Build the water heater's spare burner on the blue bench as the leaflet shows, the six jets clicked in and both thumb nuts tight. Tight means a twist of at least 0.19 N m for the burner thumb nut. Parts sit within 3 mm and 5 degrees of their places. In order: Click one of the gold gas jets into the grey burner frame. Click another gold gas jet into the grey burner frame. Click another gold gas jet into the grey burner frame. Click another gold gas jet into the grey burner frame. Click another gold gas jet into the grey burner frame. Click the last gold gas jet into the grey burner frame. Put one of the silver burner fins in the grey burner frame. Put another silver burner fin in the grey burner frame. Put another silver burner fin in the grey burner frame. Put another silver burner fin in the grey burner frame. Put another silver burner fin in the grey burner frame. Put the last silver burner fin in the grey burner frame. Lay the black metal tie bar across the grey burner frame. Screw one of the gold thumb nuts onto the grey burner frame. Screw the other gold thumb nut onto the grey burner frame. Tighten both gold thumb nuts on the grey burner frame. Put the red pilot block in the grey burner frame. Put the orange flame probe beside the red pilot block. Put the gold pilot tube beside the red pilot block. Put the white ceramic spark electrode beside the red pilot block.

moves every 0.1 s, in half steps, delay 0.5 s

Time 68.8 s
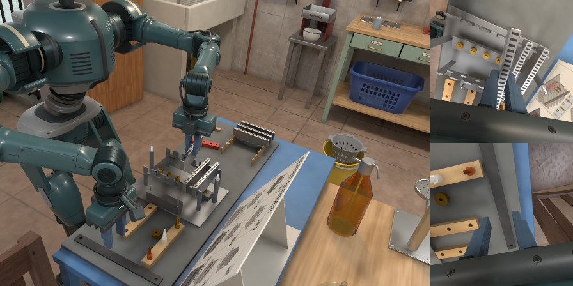C534 R459669393499600500454499411033e387597392 L499655462500600501592501460011e504600536

hold
L500502502502502500500
L500508502
L498514500
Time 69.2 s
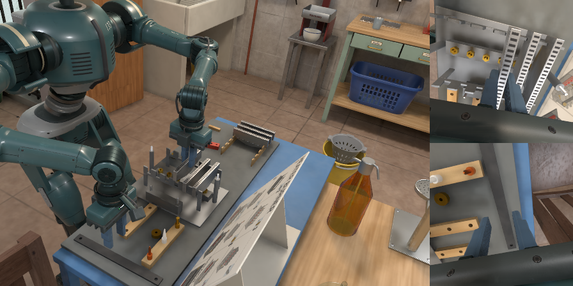C534 R459669393499600500454500411033e387597392 L498661461500600500588501452011e504603535

L498520498500500498500
L498522498
L500520500500500500500
L502512504
L502506504
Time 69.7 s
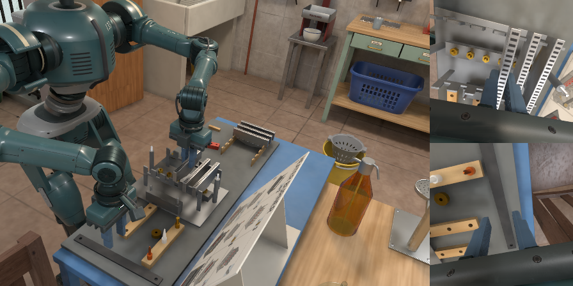C534 R459669393499600500454500411033e387597392 L498663461500600501587501451011e503603535

L500506502
L500506500
hold
hold
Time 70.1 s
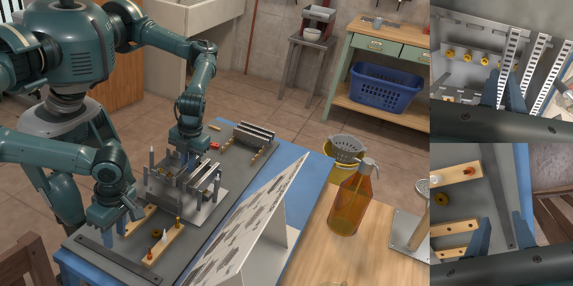C534 R459669393499600500454500411033e387597392 L498667461500600501587500451011e503605535

hold
L500504500500500500510
L500504500500500500508
hold
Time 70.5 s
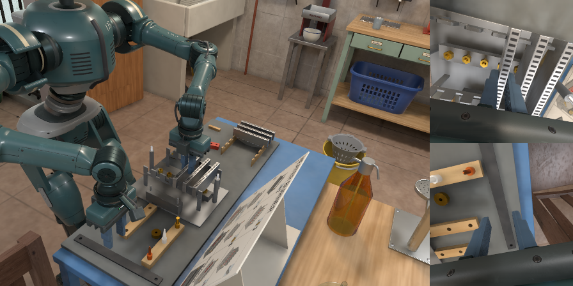C534 R459669393499600500454499411033e387597392 L498668461500600501587500452011e503606535

hold
L500486500500502500500
L500464502500508500500
L507450509500518500503
L518450523500528500500
